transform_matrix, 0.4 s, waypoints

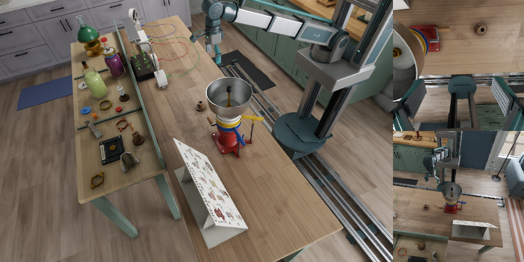R 790 16 429, 1 0 -100, -1 -100 0, 96. Camera 1167 917 1071, -16 -62 -77, -93 36 -9
matrix: 1.000 -0.006 0.015 0.790 -0.006 -1.000 0.001 0.016 0.015 -0.001 -1.000 0.429; gripper: 0.096

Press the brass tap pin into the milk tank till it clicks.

done
